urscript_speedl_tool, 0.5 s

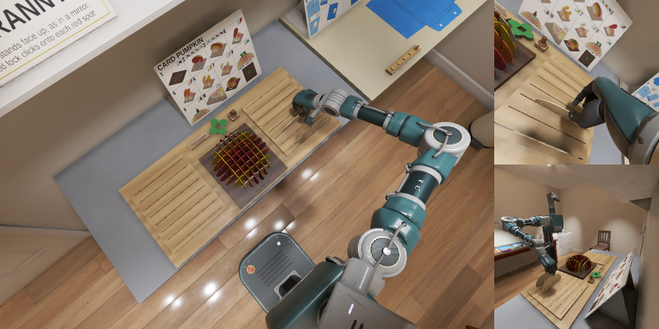R 221 962 505, 0 100 0, -66 0 75, 5, tips 15 33 124, 16 62 126, 7 44 74, -10 41 66, -21 39 60. Base. Camera 1082, 1 96 28, 100 -1 0

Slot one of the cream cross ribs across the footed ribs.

speedl(in_tool([-0.003, -0.005, 0.047, 0.00, -0.02, 0.00]), a=5)
rq_move(255)
set_thumb([-0.001, 0.011, 0.000])
set_index([0.002, -0.017, 0.000])
set_middle([0.000, 0.000, 0.000])
set_ring([0.000, 0.000, 0.000])
set_little([0.000, 0.000, 0.000])
set_base([0.000, 0.000, 0.000])
